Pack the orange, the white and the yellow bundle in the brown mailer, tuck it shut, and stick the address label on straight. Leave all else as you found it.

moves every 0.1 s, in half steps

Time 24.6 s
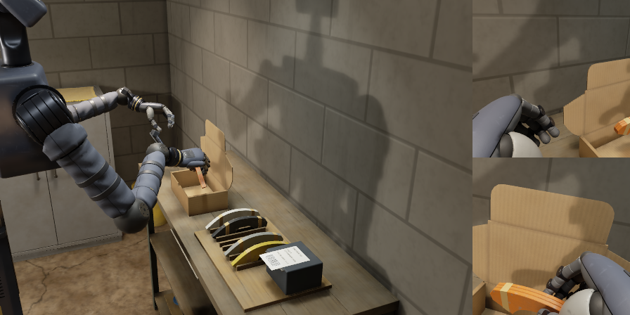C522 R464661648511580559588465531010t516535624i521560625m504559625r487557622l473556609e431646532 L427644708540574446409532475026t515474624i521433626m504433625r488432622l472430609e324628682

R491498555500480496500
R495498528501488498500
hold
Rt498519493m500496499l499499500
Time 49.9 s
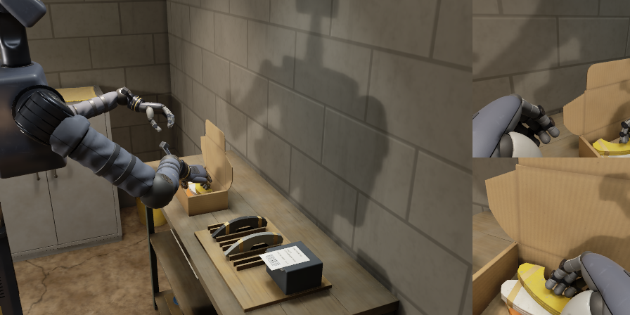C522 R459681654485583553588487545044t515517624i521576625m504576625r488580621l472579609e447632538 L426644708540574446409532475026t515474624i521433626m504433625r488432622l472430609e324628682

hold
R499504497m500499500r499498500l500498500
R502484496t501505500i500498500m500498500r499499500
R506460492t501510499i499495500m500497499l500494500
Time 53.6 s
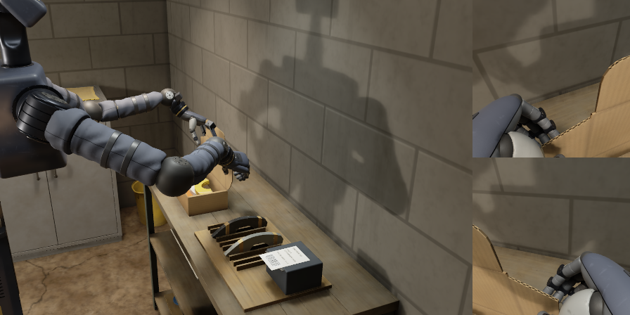C522 R495656625475578558592501539015t515532625i521563625m504562625r487564621l473565609e463610509 L465656698517587453406499465016t515469625i521439626m504438625r488437622l472436609e362621681

Rt500505500i500495500m500495500r500496500l500496500 L502506496t500495500i500506500m500505500r500505500l500506500
Rt500505500i500495500m500495500r500496500l500496500 Lt500495500i500506500m500505500r500505500l500506500
Rt500505500i500495500m500495500r500496500l500496500 Lt500495500i500506500m500506500r500505500l501506500
Rt500505500i500495500m500495500r500496500l500496500 Lt500495500i500506500m500506500r500505500l501506500
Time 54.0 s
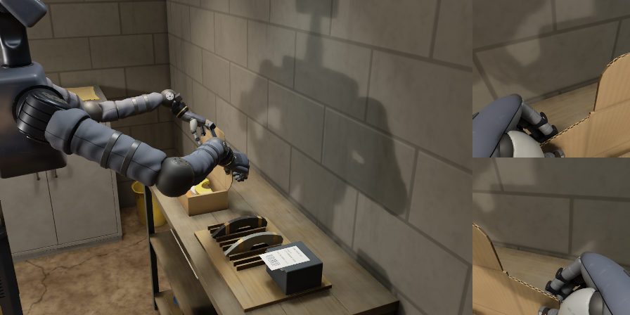C522 R495656625475578558592501539002t515538625i521556626m504556626r487559621l472559609e463610510 L466657697517587453406499465003t515463625i521446626m504445626r488444622l472444610e362622680

Rt500506500i500495500m500495500r500496500l500496500 Lt500495500m500506500r500505500
Rt500503499m500499499r500494500l500494500 Lt500497498i500504498m500501499r500508500l500506500
Rt501509496i500497498m500498498r500492500l500494500 L500500500t501490496i499506497m500501498
Rt501516494i500494497m500497498 Lt501484493i499509496m500503497
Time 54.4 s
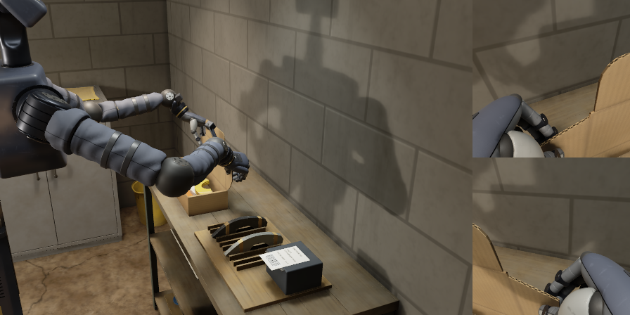C522 R495656625475578558592501539000t515540625i521554626m504555625r487551622l472552609e463610510 L466657697517587453406499465000t515461624i521447626m504447625r487452622l472450610e362622680

R496500498499508502500t502519492i499492496m500495497 L496498498500492500500t502483493i499510496
R491500496498518504500r500499500 L491498496499482502500t501484494
R484500496498526504500t501517493i499491496r501497499 L485498494498474506500r501503498
R483500495498532504500m501494498 L483498493496468505500
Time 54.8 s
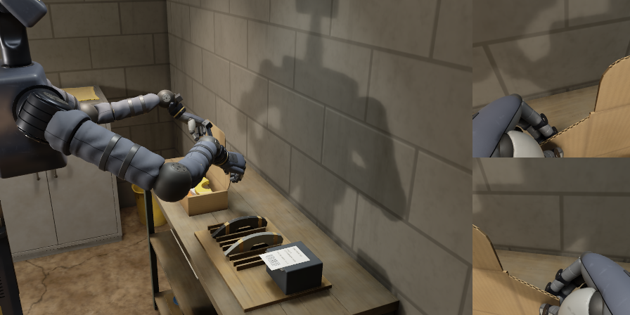C522 R493656624482578560597503525000t515541624i520554625m504555625r487551622l473551609e461613510 L464657697521587455413497451000t515460624i521448626m504447625r487451622l472451610e358624681

R480500496500536506500r501496498e488524508 L484498491496464505500
R480500496500536506500 L486498488496464505500
R479500498500536506500 L486498486496464505500
R480500501501536507500 L485500483494464504500
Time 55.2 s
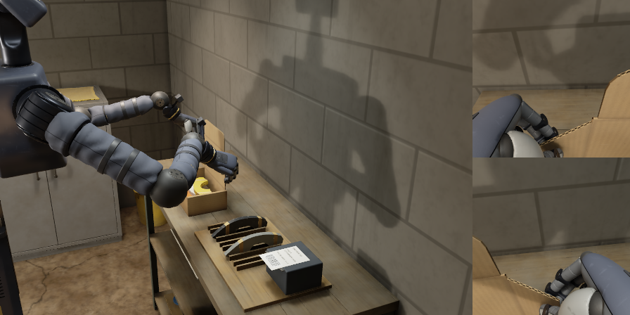C522 R490656624494578562600506502000t515541624i521554625m504555626r487551622l473551609e459619513 L461657695529587460427493432000t515461624i521448625m504446625r487450622l472451610e351627681

R480500502501536507500 L488500482494464504500
R479500504501536507500i500493497 L491500481494464504500
R480500507504536506500 L492500482492462503500
R479500509504536506500e489518543 L493500480492462503500
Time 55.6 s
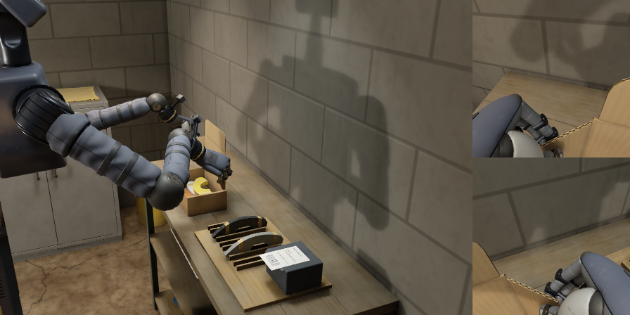C522 R486656624510577563595511472000t515541624i521554625m504554625r487551622l473551609e456624520 L459656692539586467451488413000t515461624i521448625m504446625r487450622l472451610e349631678

R479500509502536505500 L494500478492464503500
R480500511502536505500 L496500479492464503500
R481500514504536506500 L498500480490464503500e516512481
R483500515506534507500 L498500478491464501500e519512480
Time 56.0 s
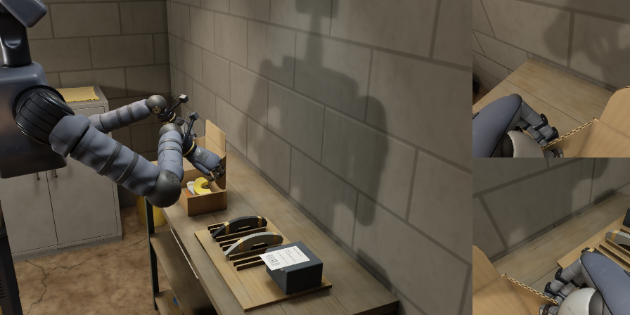C522 R482656626524576560584515447000t515541624i521554625m504554625r487551622l473551609e452628530 L458656689545585474477483404000t515461624i521448625m504447625r487450622l472451610e352635674

R485500515504534506500 L498500478493464501500
R485500515505536504500 L499500476493464501500
R485502515506536502500 L501502477493464497500
R483504515509536499500e475506550 L499502476493464495500
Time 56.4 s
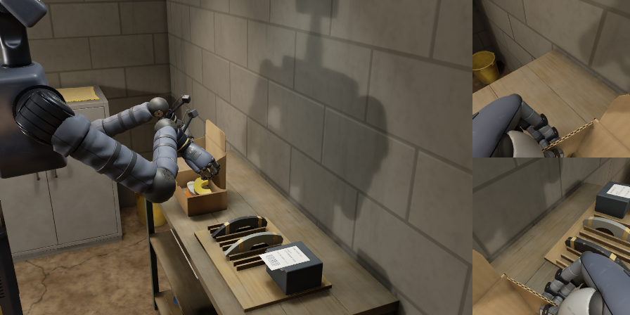C522 R480656629537575554567519428000t515540624i521554625m504554625r487551622l473551609e447631542 L457656685552584484503479402000t515461624i521448625m504447625r488450622l472451610e356638668

R481506514510534496500 L496504477495464491500
R479506513512532492500 L496506477495466487500
R478510511513530488500 L495510476496468483500t503483494i499509497m500502500r501505497
R477514508515526485500 L492512477498472480500
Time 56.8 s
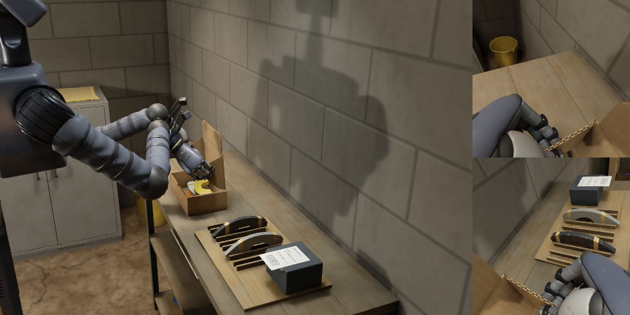C522 R476658631555567549549521416000t515540624i521554625m504554625r487551622l473551609e441633551 L456658681563577497525476406000t515462624i521448626m504447625r487450622l472451610e357643660

R476518501516516476500e456534506 L484518481504482474500e460528477
R476524495517506470500e452546485 L478524485508494469500
R475528492515498467500e456548471 L475528488512502466500
R480530492514494467500e452548465 L476530490514504467500
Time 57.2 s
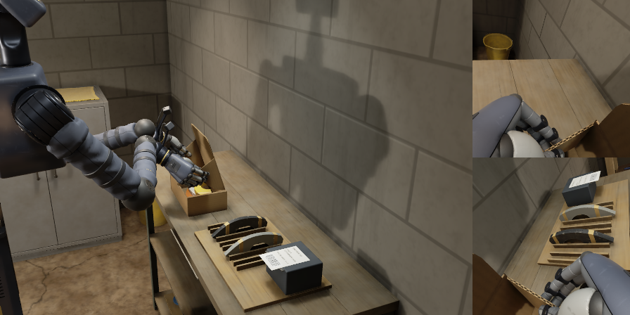C522 R471662630570549553550519416000t515540624i521554625m504554625r487551622l473551609e432641549 L452662678580560505524477405000t515462624i521448626m504447625r488450622l472451610e345649656

R485530489511488468500e450548458 L480530496515510469500
R490528487506484470500e450544454 L483528499515514474500
R493522491504486476500e454534460 L487524501515514480500
R496518494503488482500e463524470 L491518501510510487500t501487495i500506497r500503498
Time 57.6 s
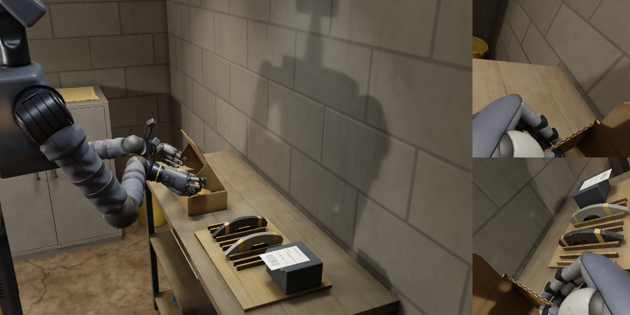C522 R469665628573534559559512420000t515540624i521554625m504554625r487551622l473551609e421650542 L449665678589546505513485402000t516462624i521448626m504447625r488450622l472451610e331650655

Re480514481 L496512498505506493500t500496499i500502499m500501500r500501500
R500504500502496496500i499493498m500496498r501495497 Lt500501500i500499500m500499500r500499500l500499500
Lt500502500i499498500m500498500r500497500l500497500
Lt500503500i499497500m500496500r500496500l500496500
